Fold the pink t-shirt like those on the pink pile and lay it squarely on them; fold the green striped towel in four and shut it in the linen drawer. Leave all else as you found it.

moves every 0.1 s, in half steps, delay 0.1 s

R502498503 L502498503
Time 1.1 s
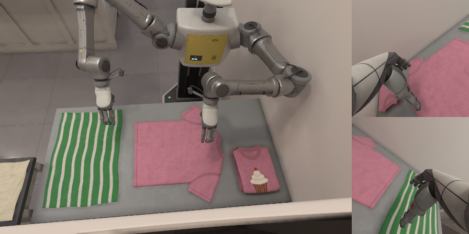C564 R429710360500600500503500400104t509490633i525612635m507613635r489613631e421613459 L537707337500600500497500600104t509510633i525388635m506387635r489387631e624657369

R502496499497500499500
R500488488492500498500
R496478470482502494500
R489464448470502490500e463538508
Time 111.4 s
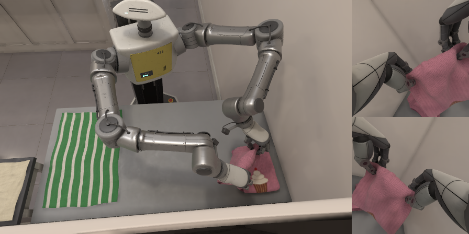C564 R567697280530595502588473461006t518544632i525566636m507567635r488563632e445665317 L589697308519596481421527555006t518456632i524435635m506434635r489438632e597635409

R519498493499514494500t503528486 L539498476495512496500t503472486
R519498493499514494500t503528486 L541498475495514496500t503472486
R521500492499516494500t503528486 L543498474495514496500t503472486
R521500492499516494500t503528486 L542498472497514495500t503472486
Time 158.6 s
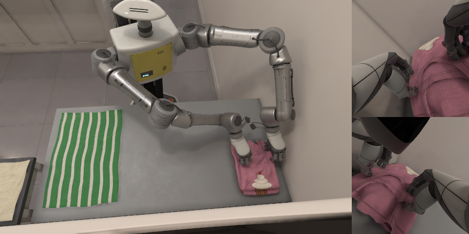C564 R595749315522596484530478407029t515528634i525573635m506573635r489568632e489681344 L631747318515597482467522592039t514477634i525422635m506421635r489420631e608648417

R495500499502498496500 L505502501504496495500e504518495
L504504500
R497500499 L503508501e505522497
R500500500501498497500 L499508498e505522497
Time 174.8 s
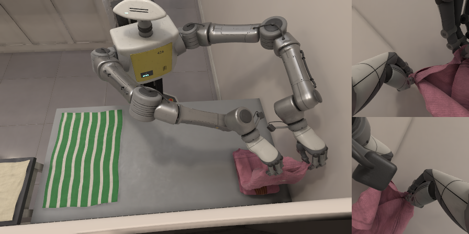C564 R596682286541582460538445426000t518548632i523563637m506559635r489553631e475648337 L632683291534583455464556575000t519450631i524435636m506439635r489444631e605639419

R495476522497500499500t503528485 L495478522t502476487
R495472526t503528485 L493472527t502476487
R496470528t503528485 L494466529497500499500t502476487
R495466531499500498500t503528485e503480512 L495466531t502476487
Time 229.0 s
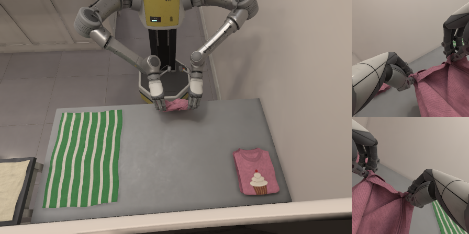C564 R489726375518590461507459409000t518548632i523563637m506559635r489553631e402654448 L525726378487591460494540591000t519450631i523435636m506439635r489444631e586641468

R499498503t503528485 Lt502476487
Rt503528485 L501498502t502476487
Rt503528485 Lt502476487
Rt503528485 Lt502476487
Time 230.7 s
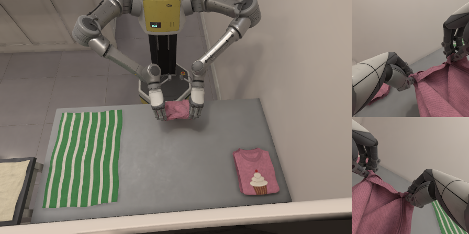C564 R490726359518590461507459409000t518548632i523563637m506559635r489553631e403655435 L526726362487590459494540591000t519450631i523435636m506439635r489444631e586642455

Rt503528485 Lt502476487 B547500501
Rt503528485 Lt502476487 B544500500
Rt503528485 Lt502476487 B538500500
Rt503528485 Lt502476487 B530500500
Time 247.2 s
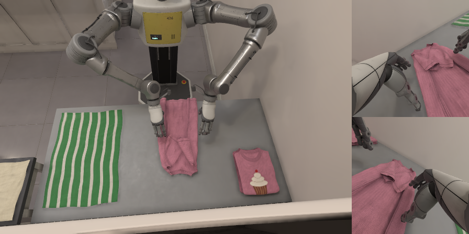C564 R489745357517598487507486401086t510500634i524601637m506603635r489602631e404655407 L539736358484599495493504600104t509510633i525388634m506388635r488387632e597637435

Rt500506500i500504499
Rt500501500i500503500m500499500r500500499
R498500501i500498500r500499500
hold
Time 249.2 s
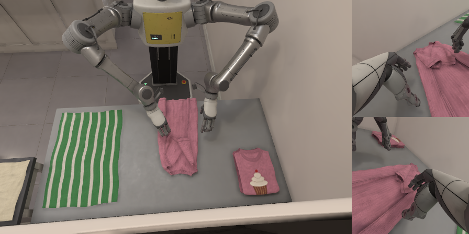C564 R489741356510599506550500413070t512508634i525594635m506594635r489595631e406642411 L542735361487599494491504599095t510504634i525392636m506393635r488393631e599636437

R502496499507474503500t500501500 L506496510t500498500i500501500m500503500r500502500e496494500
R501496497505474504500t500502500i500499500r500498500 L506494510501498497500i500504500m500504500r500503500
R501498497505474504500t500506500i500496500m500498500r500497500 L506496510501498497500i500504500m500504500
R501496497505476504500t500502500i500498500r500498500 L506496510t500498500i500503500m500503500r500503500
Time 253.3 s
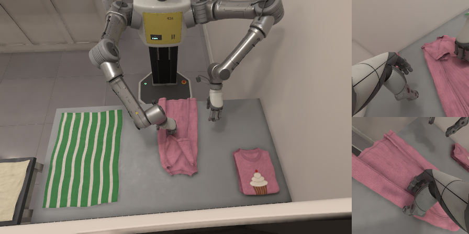C564 R489754357466594501594534506050t513518634i525583635m506584635r489585631e428658403 L552731371494599492483507598059t512487634i524411635m506411635r489411631e604631446

R482500501
R482498501
R480498503
R482498501
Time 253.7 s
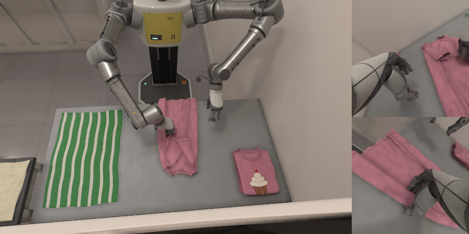C564 R486755357466594502594534506050t513518634i525583635m506584635r489585631e425657403 L552731371494599492483507598059t512487634i524411635m506411635r489411631e604631446

R485498502
R489498502
hold
hold
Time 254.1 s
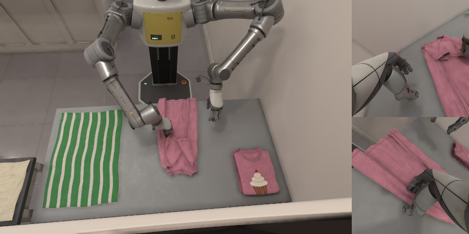C564 R483755357466594502594534506050t513518634i525583635m506584635r489585631e423657403 L552731371494599492483507598059t512487634i524411635m506411635r489411631e604631446

R499498503499500498500
R499502503499500491500t500503500i500497500m500496500r500497500
R499504503501500486500t500506500m500498500r500494500
R498504501501500483500t500501500i500499500r500499500
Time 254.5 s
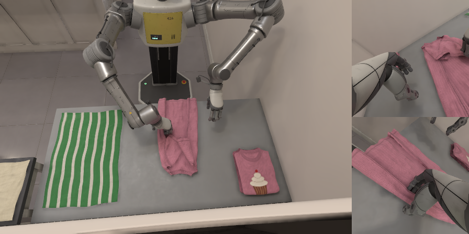C564 R484755357469595501595531506047t513519634i525582635m506582635r489583631e422657403 L552731371494599492483507598059t512487634i524411635m506411635r489411631e604631446

R501502502501500483500t500502500i500497500m500497500r500498500
R504502502501500486500t501504500i500495500m500495500r500495500
R505502504500500488500t501504500r500495500
R505500501500500493500t501504500i500495500m500495500r500495500
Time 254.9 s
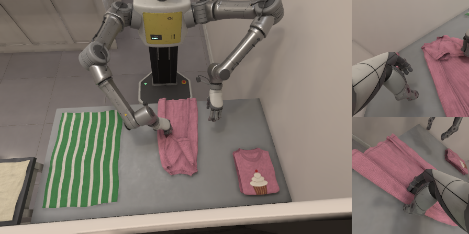C564 R485756357479598502598521506038t514523634i525577635m506578635r489578631e415662403 L552731371494599492483507598059t512487634i524411635m506411635r489411631e604631446

R505500501501500495500t501504500i500495500m500495500r500495500
R507500503i500495500m500495500r500495500
R507500503499500498500t501505500i500495500m500495500r500495500
R507500503i500495500m500495500r500495500
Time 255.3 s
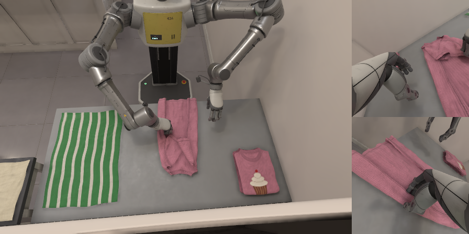C564 R486757357482598503598517506028t515528634i525571635m506572635r489572631e414664403 L552731371494599492483507598059t512487634i524411635m506411635r489411631e604631446

R507500503t501505500i500495500m500495500r500495500
R507498503i500495500m500495500r500495500
R507498503t501504500i500495500m500495500r500495500
R505498504t501504500i500495500m500495500r500495500
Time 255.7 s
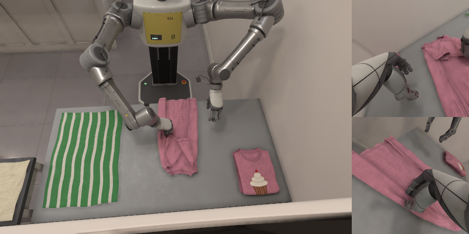C564 R488757357483598502598517506017t516533634i525565636m506566635r489565631e415664403 L552731371494599492483507598059t512487634i524411635m506411635r489411631e604631446

R504498502t501504500i500496500m500495500
Rt501504500
Rt501504500
Ri500499500r500499500
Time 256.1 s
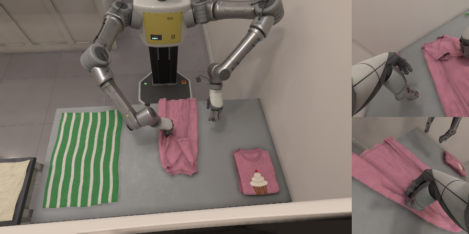C564 R489757357483598502598517506007t516537634i525561636m506560635r489561631e416664403 L552731371494599492483507598059t512487634i524411635m506411635r489411631e604631446

Rt501513496i499491497m500495498r500496500
Rt503525489i497484493m500491496r500492500
Rt504531484i496481491m500490495
Rt503529486
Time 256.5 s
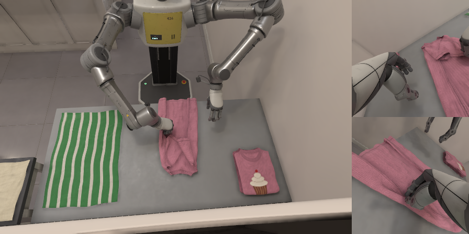C564 R489757357483598502598517506000t518544633i525557635m506557634r489556632e416664403 L552731371494599492483507598059t512487634i524411635m506411635r489411631e604631446

Rt503527486i495483492
Rt503526487i492487494m499492497r500499500
R499492503501500502500t503526487i492486494m499491497r500498500
R502482503499500505500t503526487i494484493
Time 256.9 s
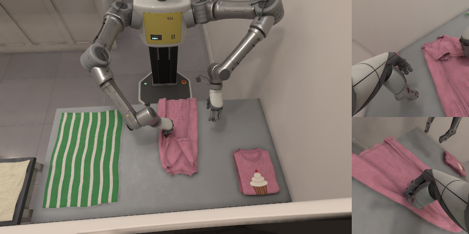C564 R489757357482598502598517506000t518548632i526556635m506556634r489553631e416664403 L552731371494599492483507598059t512487634i524411635m506411635r489411631e604631446

R508474502499500510500t503526487i495482492m500491496
R515470502498500513500t503526486i494482491
R514476503500500512500t503527486i499478490m500491495
R508484502t503527486
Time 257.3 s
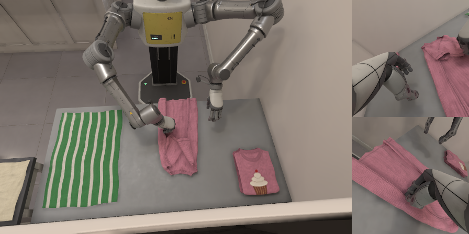C564 R491752357476597502597524506000t518548632i526556635m507555634r489551631e420659403 L552731371494599492483507598059t512487634i524411635m506411635r489411631e604631446

Rt503527486i494480491
Rt503527486i496479490
Rt503527486
Rt503528486
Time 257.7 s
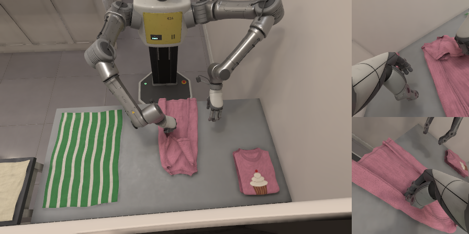C564 R491751357474597502596526506000t518548632i525556636m508554634r489551631e423658403 L552731371494599492483507598059t512487634i524411635m506411635r489411631e604631446

Rt503528486
Rt503528486m498490495
R504496502t503528485
R509494504499500503500t503528485
R516494504t503528485
R519494505499500505500t503528485
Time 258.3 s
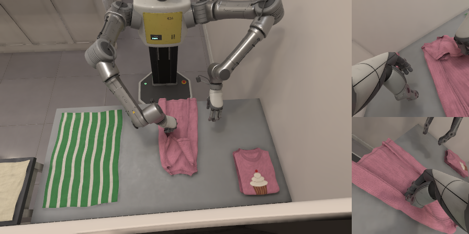C564 R492750357474596502596526506000t518548632i525557636m507555635r489551631e424657403 L552731371494599492483507598059t512487634i524411635m506411635r489411631e604631446

R523496503499500505500t503528485
R524496502499500505500t503528485
R528498504499500505500t503528486
R526498505499500505500t503528486
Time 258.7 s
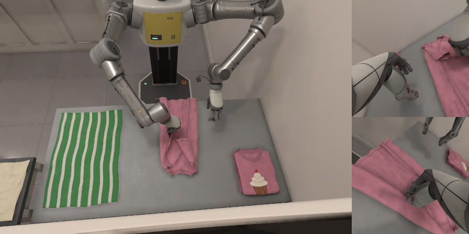C564 R497750358470595502595530506000t518548632i525557636m507555635r489551631e430657403 L552731371494599492483507598059t512487634i524411635m506411635r489411631e604631446

R526502505499498505500t503528486i495478490
R524504504499498505500t503528485
R524506504499500505500t503528485
R521506504499500505500t503528485m499489495
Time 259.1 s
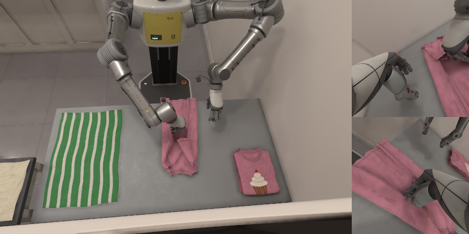C564 R502751358466594501594534506000t518548633i526556636m507555635r489551631e437657403 L552731371494599492483507598059t512487634i524411635m506411635r489411631e604631446

R515506502500500504500t503528485i494478490
R512504504t503529485
R507502503t503529485
R501500502498500501500t503530485i494477490m498489494
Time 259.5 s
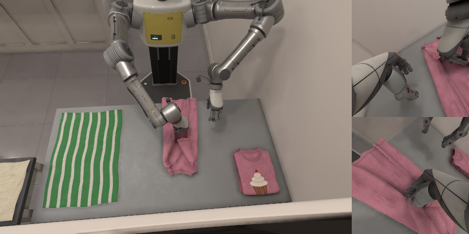C564 R506752358463593501593537506000t518548633i525556636m508554636r489551631e443659404 L552731371494599492483507598059t512487634i524411635m506411635r489411631e604631446

Rt503530484
Rt504531484m497488494
Rt504532484
Rt504532484
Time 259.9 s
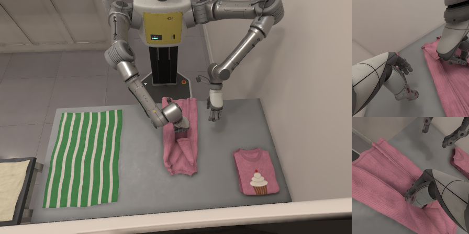C564 R507752358462593501592538506000t518547633i526555636m508554636r489551631e443659404 L552731371494599492483507598059t512487634i524411635m506411635r489411631e604631446

Rt504531484
R497498502t504531483
Rt504531483
Rt504531483
Rt504531483
Rt504531483
R499498503500502500500t504531483
R501500502500504500500t504531483
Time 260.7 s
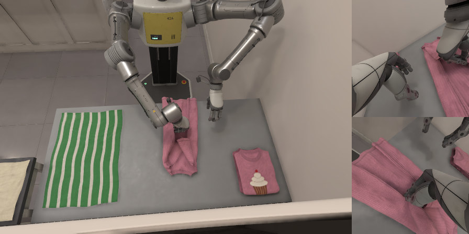C564 R506752358462593501593537506000t518548633i526555636m505553636r489551631e443659404 L552731371494599492483507598059t512487634i524411635m506411635r489411631e604631446

R503500501501506502500t504531483
R507502500499506503500t504531483
R509502499499508503500t504531483e516518500
R510502501499508503500t504531483e517524497
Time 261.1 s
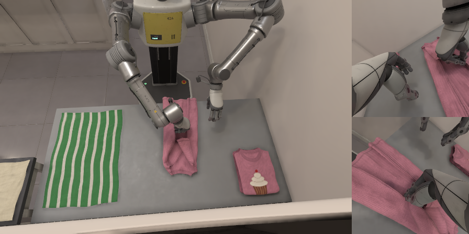C564 R508753358461592502592539503000t518547633i526555636m505553636r489551631e445660404 L552731371494599492483507598059t512487634i524411635m506411635r489411631e604631446

R509502499500508504500t504531483e516526500
R509502499500508504500t504531483
R508502498499508503500t504531483
R505502501498506501500t504531483
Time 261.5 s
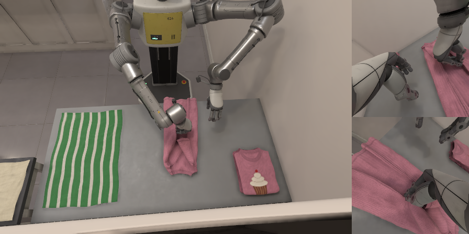C564 R510754357459591505591541497000t518547633i526555636m505553636r489551631e448663404 L552731371494599492483507598059t512487634i524411635m506411635r489411631e604631446

R503500501498504501500t504531483
Rt504531483
Rt504531483
Rt504531483
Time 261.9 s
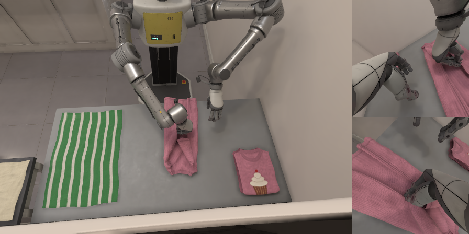C564 R511754357458591506591542495000t518547633i526555636m505553636r489551631e449663404 L552731371494599492483507598059t512487634i524411635m506411635r489411631e604631446

Rt504531483
Rt504531483
Rt504531484
R502498503501500495500t502521489i497488495m501495495r499504500
R504500502500500488500t501509497i498496499m501499498
R505500501499500479500t499495501i499504500m501506500r500508500
R508496502498500473500t499496501i498501499m500502500r500503500
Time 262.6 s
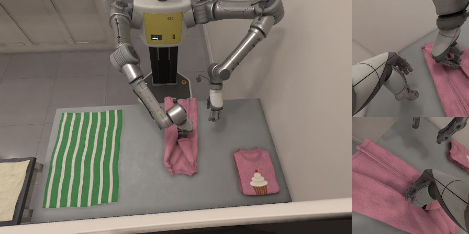C564 R512754357463593506593537495000t518548633i526556636m506555635r488555631e448664404 L552731371494599492483507598059t512487634i524411635m506411635r489411631e604631446

R508494502497500469500t499493501i499504498m500505500r500505500
R508488502498500471500t500498501i500506500m500501500r500501500
R505478501498500478500t499496500i501509500m500504500r500504500
R503464498500502484500t500499500i500502500m500501500r500501500
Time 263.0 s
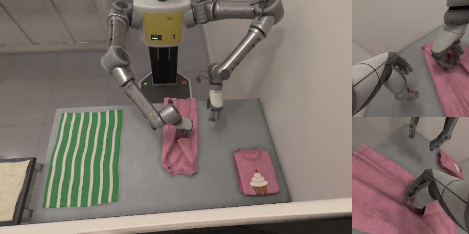C564 R515753357482598505598518495003t517541635i525560636m506559635r488560631e437666402 L552731371494599492483507598059t512487634i524411635m506411635r489411631e604631446

R497450495499504487500t500497500i500502500m500504500r500504500
R491444496499508487500t500499500i500499500m500501500r500501500
R482440494498512485500t499496500i500503500m500504500r500504500
R481444495499512487500t499494500i500506500m500507500r500507500
